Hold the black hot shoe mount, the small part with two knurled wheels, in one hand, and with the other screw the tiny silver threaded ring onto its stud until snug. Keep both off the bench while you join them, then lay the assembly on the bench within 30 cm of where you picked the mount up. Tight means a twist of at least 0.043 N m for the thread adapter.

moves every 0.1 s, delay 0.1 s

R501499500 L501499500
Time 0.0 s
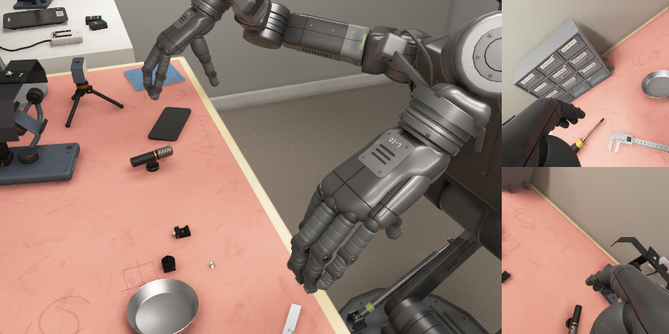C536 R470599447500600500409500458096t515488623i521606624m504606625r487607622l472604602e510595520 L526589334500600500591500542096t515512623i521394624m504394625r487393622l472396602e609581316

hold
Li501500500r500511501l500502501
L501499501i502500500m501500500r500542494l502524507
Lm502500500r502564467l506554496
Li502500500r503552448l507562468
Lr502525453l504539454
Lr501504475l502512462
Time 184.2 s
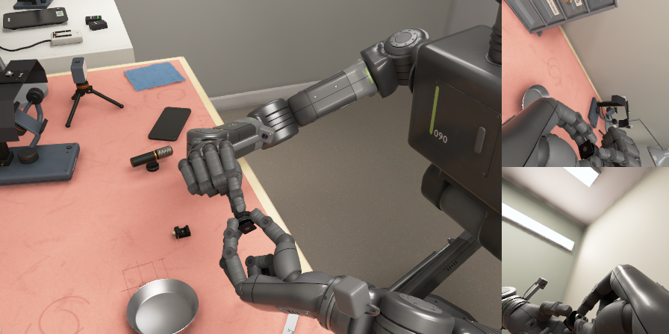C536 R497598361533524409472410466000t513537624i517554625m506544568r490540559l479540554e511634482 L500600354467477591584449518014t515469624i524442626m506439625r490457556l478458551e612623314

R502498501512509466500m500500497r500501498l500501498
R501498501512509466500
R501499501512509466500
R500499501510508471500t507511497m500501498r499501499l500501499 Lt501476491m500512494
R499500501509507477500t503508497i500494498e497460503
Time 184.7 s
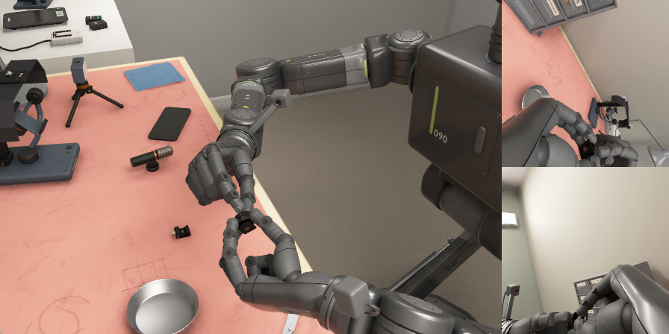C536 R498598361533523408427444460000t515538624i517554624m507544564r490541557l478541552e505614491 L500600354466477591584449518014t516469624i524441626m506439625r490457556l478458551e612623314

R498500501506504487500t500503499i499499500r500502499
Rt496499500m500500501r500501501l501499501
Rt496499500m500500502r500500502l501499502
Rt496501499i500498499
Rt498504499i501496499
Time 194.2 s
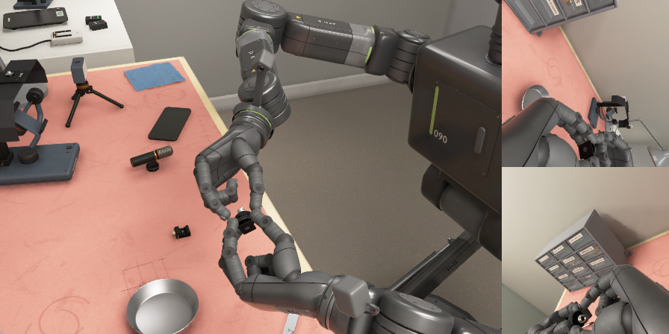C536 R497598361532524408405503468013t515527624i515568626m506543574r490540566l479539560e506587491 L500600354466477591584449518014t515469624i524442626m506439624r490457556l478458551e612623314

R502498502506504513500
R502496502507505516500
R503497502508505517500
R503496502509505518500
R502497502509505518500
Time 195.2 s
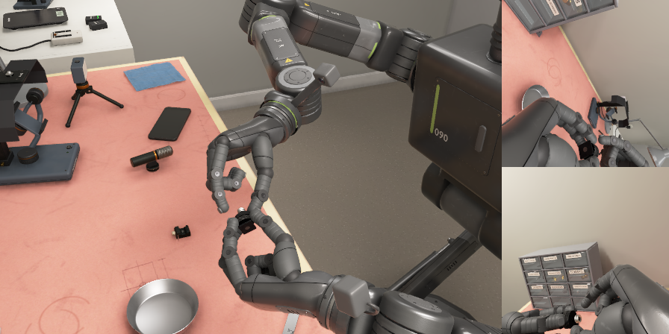C536 R498598362495556417412458478013t515528624i515568626m506543574r490540566l479539560e510574484 L500600354466477591584449518014t515469624i524442626m506439624r490457556l478458551e612623315

R504499500508505518500e509483485
R503499500508505518500e509485484
R504498499509506518500
R504499500509506518500
R504499500509505518500
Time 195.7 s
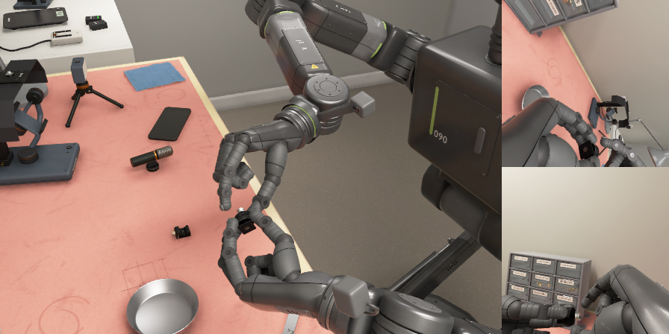C536 R498598362471561426425438477013t515528624i515568626m506543574r490540566l479539560e513568478 L500600354466477591584449518015t515470624i524442626m507439625r490457556l478458551e612623314

R503499499509505518500
R503499499509505518500t500503500i500496500e511490480
R503500499508506518500t500504500i500495500
R503500500507505517500t500501500i500499500
R503500500506504513500t500508498i501492498m500500499r500500499l500500499
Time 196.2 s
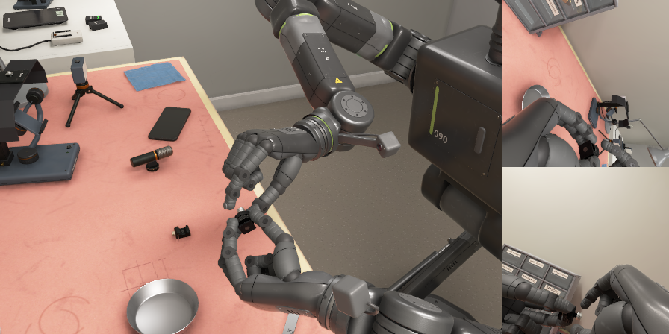C536 R498598361446559439445421473010t515530624i515566626m506543574r490540566l479539560e518563469 L500600354466477591584449518015t515470624i524442626m507439625r490457556l478458551e612623314

R502499500505503509500t500501500i500499500m500500501r500501500l501500500e502503490
Rt501507498i501492498m500500499r500500499l500500499
Rt501513496i502486495m500500497r500500497l500500498e496508499
Rt500498500i500501500m500501500r500500501l500500501
Rt500502500i500498500m500500499r500501500l500501500
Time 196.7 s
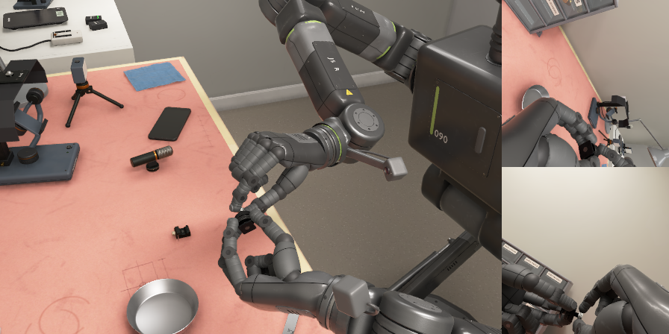C536 R499599361436554446455416469000t515537622i516557623m506543572r490540564l479539558e519564465 L500600354466477591584449518014t515470624i524442626m507439625r490457556l478458551e612623314

Rt501505499i501495499m500500497r500500498l500501498
R501499501t501508498i501491497m500500497l501500497
Ri501493498m500500497r500500497l501500498
Rt501513495i502487495m500500497r500500497l501501498
Rt502518493i503483493l500500498
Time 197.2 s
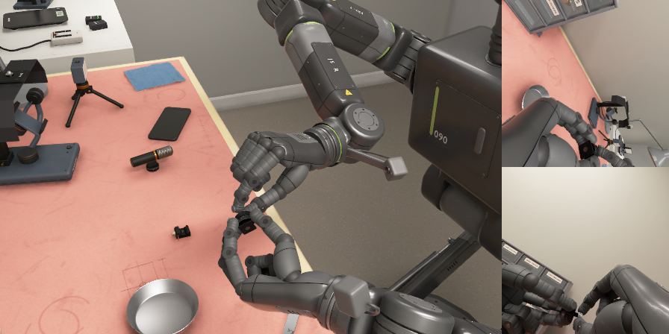C536 R499598361436554446455416469000t515537623i516556624m506544570r490540562l479539556e519564465 L500600354466477591584449518014t515470624i524442626m507439625r490457556l478458551e612623314

Rt502517493m500500497r500500497l500500498
R500499500t502518493i503482492m500500497r500500497l500500498
Rm500500497l500501498 L501498503498499505500
Rm500500497r499501498l500501498 L501498503496498512500
R501501501t502518493i498482492m500501498l500501498 L501497503495497516500
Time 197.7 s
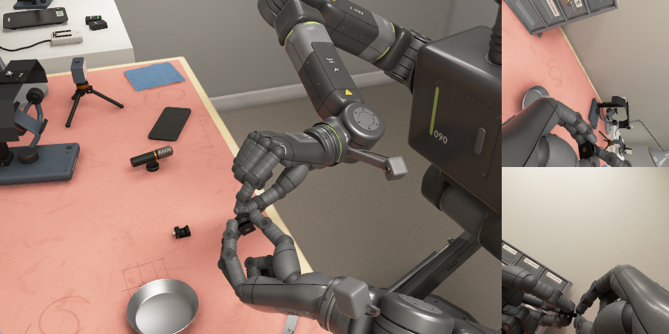C536 R499598361436554446455416470000t516539622i522554624m506544565r491540558l479540553e519564465 L500600354466478591585451519014t515469624i524442626m507438625r490457556l478458551e612624314

L501496504495497518500
Rt504519493m500501499r500501499l500501499 L501497504495497518500
Rt501510496i501488495 L501497504495498518500
Rt502511495i502487494r500502499 L501497503496498513500
Rt501510496i501488495m500500501 L502497504498499507500
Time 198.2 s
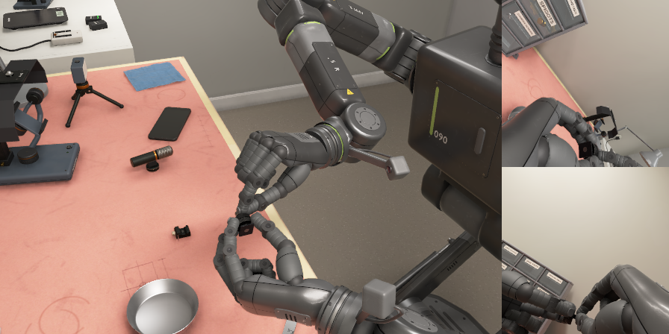C536 R499598361436554446455416469000t516544621i518551623m506545563r490542557l478542551e519564465 L499601354468476592594481528014t515469624i524442626m507438625r490457556l478458551e612635319

Ri501488495r500501500l500499501
Rt502512495i502487494
Rt502513495i503486494
R500499501t501509497i501490495
R501499501t500508498i498491496m500500501r500500501
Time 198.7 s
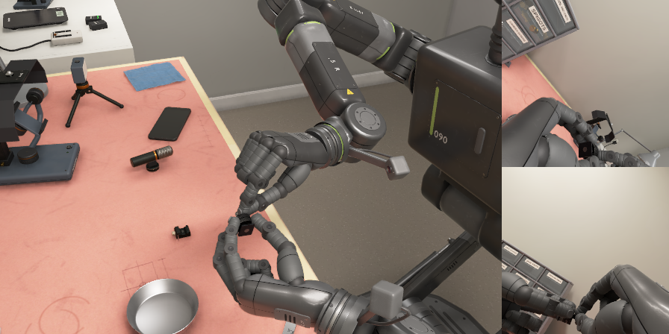C536 R499598361436554446455416469000t516544621i521551624m506545564r490543557l478541552e519564465 L500601354467476591594484530014t515469624i524442626m507438625r490457556l478458551e612636319

Rt500506498i496493497l501500501 L501497505
Rt502508497i499491496m500499501
Rt502502499i500497498m500499501r500499501
Ri500497499m500499502r500499502l500500501
R501499502t502499500i500501500m500500502l500499502
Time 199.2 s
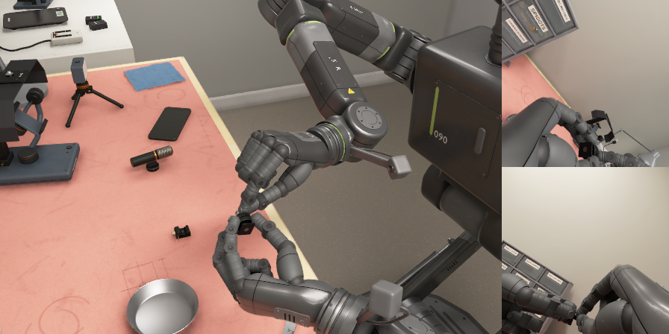C536 R500598361436554446455416469000t514543622i517550623m506544565r490542558l478541553e519564465 L499600354467476591594484529014t515469624i524442626m507438625r490457556l478458551e612636319

Rt501498500m500500503r500499502
Rr500499502l501499502
hold
Rt501500499i501499500
R501499501t501501498i501498499
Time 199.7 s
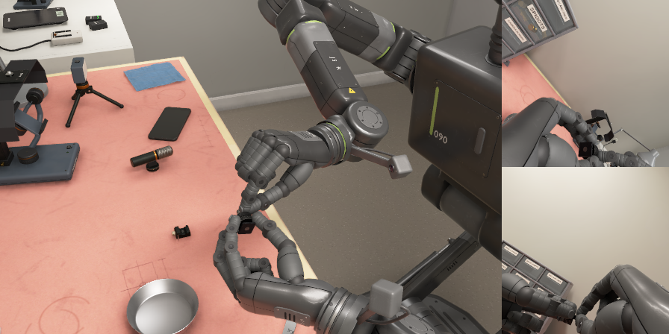C536 R500598361436554446455416469000t515542621i518551623m506544568r490541561l479540555e519564465 L500600354468476592594484529014t515469624i524442626m507438625r490457556l478458551e612636319

Rt501502498m500500499r500501499l500501499
Ri501497498
Rt500503498
Rt500501499i501498499
Rt499493501i500505501m500500502r500499501l500499501
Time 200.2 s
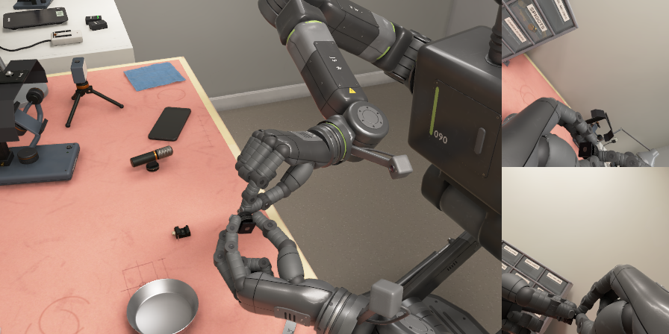C536 R500598361436554446455416469000t515542620i519552623m506544567r490542560l479541554e519564465 L500600354468476592594484529014t515469624i524442626m507438625r490457556l478458551e612636319

Rt499483503i498516504m500500505r500500502l500499504
Rt499479503i498521504m500500506
Rt500485503i498519503m500500505r500500502l501499504
R500498502t500493501i498508500r500500502l500500502
Rt500499501i498500499
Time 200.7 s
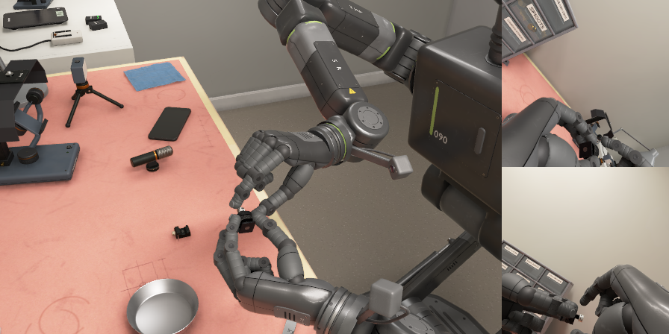C536 R500598361436554446455416469022t514522623i517573627m506544574r490541563l479539559e519564465 L500600354468476592594484529014t516469624i524442626m507439625r490457556l478458551e612636319

Rt501502500i499497499r500500502
Rl501500500
hold
Rt500501501i499499500r500499501
Rt500501501
hold
Rt500501500
hold
Rt500501500
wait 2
R497501501t500503500i500494500 L501498501501501496500
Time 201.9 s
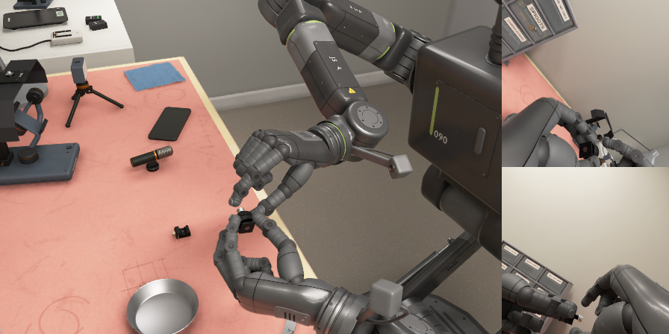C536 R500598361436554446455416469017t515525624i515571626m506544574r490540566l479539559e519564465 L500600354468476592594484529014t516469624i524442626m507439625r490457556l478458551e612636319

R494503500t500504500 L501498501502502491500
R493503500t500504500 L501498501504503487500
R495501500t500501500i500497500 L500499501505503485500
R497500501t500505499i501493498m500500499r500500499l500500499 L500499502505504484500
R498500501t500501500i500500499m500499500r500500501l500499500 L500498501504504484500
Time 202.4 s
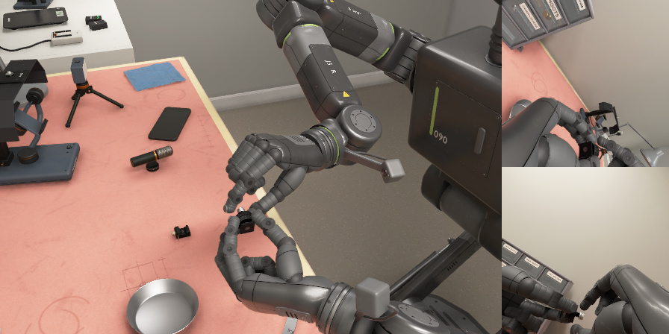C536 R498599360436554446455416469009t515529624i515563626m506544574r490540565l479539559e519565465 L500600354468476591590463522014t516469624i524442626m507439625r490457556l478458551e612629316

Rt500502500i500501500m500499500l500500501 L501498501504503486500
R499499501m500500501l500500501 L501498501503502489500
Ri500502501 L501499502502502493500
hold
R501499502
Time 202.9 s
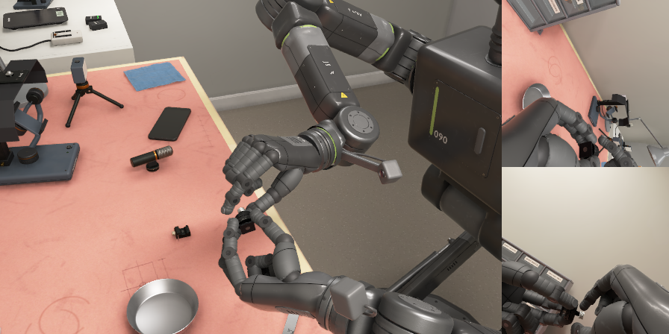C536 R497599360436554446455416469008t515531624i515565626m506544575r490540567l479539560e518566465 L500600354467477592583447516014t516469624i524442626m507439625r490457556l478458551e611624315

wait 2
R502498502t500502499i500497499m500500499r500500499
R504497502t500506499i501492498m500500498r500500498l500500498
R505496503t500501500i500497500m500500499r500500499l500500499
R505496503t500506498i501494498m500500499r500500499l500500499
Rt501512496i502489496m500500497r500500497l501500498
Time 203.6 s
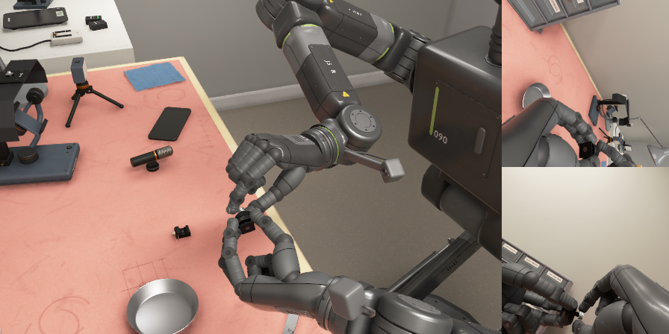C536 R498599361436554446455416469003t515534624i516560625m506544573r490540565l479539559e519565466 L500600354467477592584448516014t516469624i524442626m507439625r490457556l478458551e611624315

Rt499498501i499503501m500500501r500500501l500500501
Rt500495502i499505502
Rt500499500i499500500m500500501r500500501l500500501
Rt500498500i499502500m500500501r500500501l500500501
R501499501t500505500i500495500
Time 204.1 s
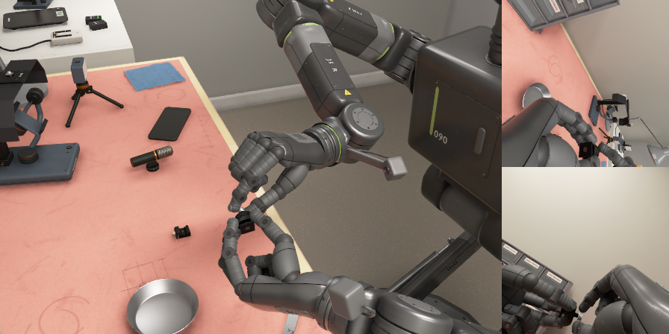C536 R499598361436554446455416469002t515534624i516559625m506544573r491540565l479539559e519565466 L500600354467477592584448516014t516469624i524442626m507439625r490457556l478458551e611624315

Rt500503501i500497501
Ri501495500
Rt500498500i501493500
Rt501504498i501495498l501500499
Rt501509497i501492497m500500497r500500497l501500497
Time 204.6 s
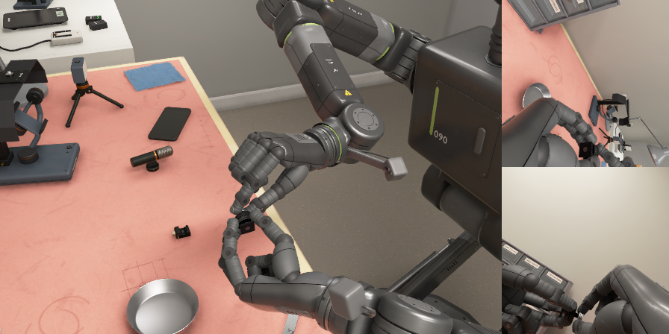C536 R499598361436554446455416469000t515535625i516556626m506543574r491540566l478539560e519565465 L500600354467477592584448517014t516469624i524442626m507439625r490457556l478458551e611624315

Ri501494497
Rt501509498i501493498m500500497
Rm500500497r499500497l500500497
Ri501491497m500500497
Rm500500497r500500497
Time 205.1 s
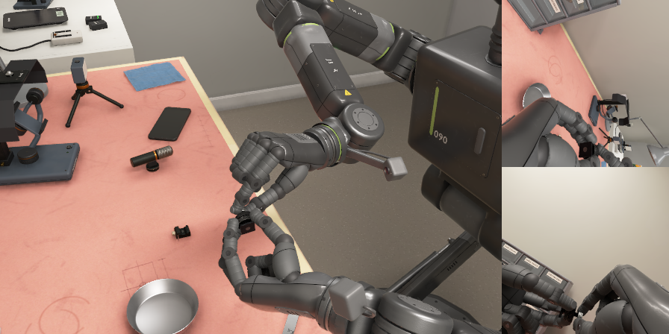C536 R499598361436554446455416469000t515537624i516556626m507544570r490540562l479539555e519565465 L500600354467477592584448517014t516469624i524442626m507439625r490457556l478458551e611624315

Rm500500497r500501497l501501498
Rt501509497m500500497l501501498
Rm500500497r500501497l500501498 L500498502
Rm500500497l500501498
Rt502510497i502490497m500500497r500501498 L500498502500499501500
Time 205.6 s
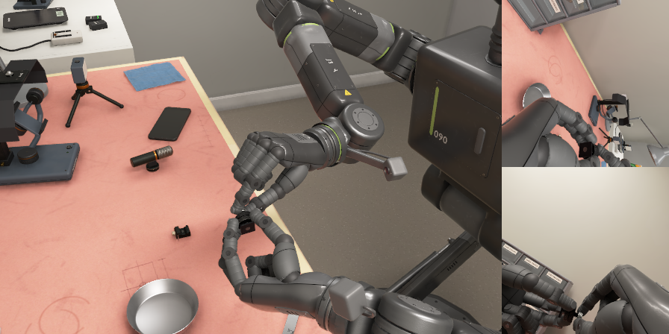C536 R499598361436554446455416469000t515537624i516556626m507544565r490541558l479540552e519565466 L500600354467477592584448516014t516469624i524442626m507439625r490457556l478458551e611624315

Ri502490496m500501498l500501499 L501498502498498506500
Ri502489496 L501499502496497512500
Rt501511496i502487495m500501499r499501499l500501499 L501499502494497517500
L500499502494496519500
Rt501510497i501490497 L500498502494496519500
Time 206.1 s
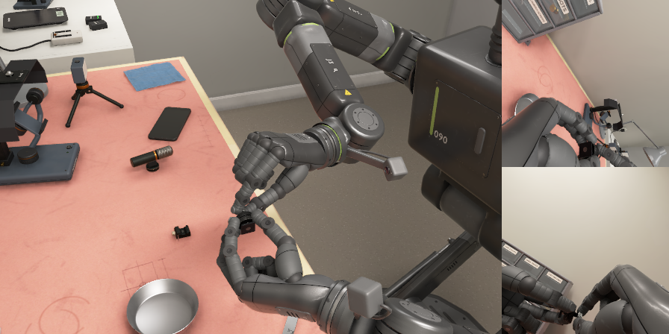C536 R499598361436554446455416469000t515537624i516555625m507545563r490542556l478542551e519565466 L500600354468477592590464523014t516469624i524442626m507439625r490457556l478458551e612628316

Rt501506498i501494498 L500498502494495519500e498522509
Rt501505499m500500501r500500501l500499501 L500498503494496518500
Rm500499502 L501499502495496516500
Rr500500502l501499502 L501498502497498510500t502476491i497512495
Rt501507498m500499502
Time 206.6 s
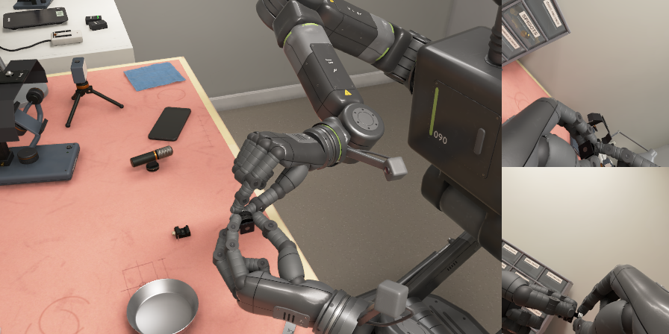C536 R499598361436554446455416469000t515536624i516556626m507544564r490542557l478541552e519565466 L500600354468476592595495531014t516469624i524442626m507439625r490457556l478458551e611640321

Rt502506498i501494498
L500499502
hold
Rt501506498
hold
Rt501508497i501492497
